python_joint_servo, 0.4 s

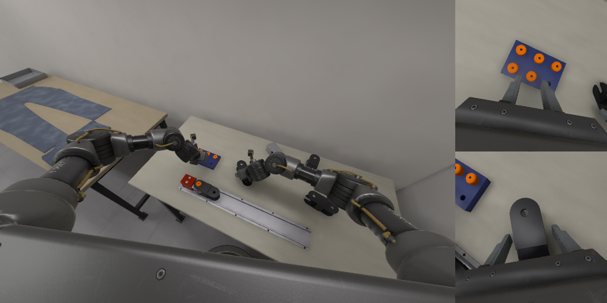R joints 49 17 -79 86 -46 -50 -82, 546 -31 36, 44 22 -87, 46 -89 0, 82. L joints 63 34 -91 93 -50 -43 -54, 585 210 71, 47 -5 -88, -11 -99 0, 40. Torso joints 916. Base. Camera 126 9 745, 61 7 -79, 12 -99 0
right.servo_j([0.860, 0.292, -1.379, 1.501, -0.797, -0.874, -1.426])
right.gripper.move(0.082)
left.servo_j([1.094, 0.593, -1.580, 1.625, -0.878, -0.748, -0.937])
left.gripper.move(0.040)
torso.move(0.916)
base.move(0.000, 0.000, 0.000)

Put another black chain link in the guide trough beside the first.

right.servo_j([0.859, 0.290, -1.390, 1.485, -0.768, -0.865, -1.446])
